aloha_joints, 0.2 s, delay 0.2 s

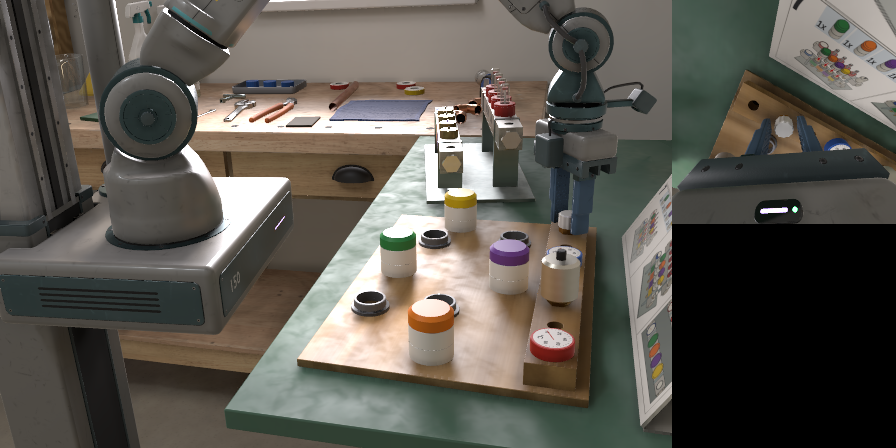R joints -22 38 -19 100 16 45 -32, 578 77 52, 0 0 -100, 46 -89 0, 37. Torso joints 550. Base. Camera 483 -825 397, -21 91 -36, 98 21 -6
[-0.385, 0.661, -0.326, 1.748, 0.287, 0.779, -0.559, 0.33, 0.550, 0.000, 0.000, 0.000]

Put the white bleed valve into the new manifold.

[-0.387, 0.654, -0.328, 1.747, 0.284, 0.788, -0.556, 0.00, 0.551, 0.000, 0.000, 0.000]
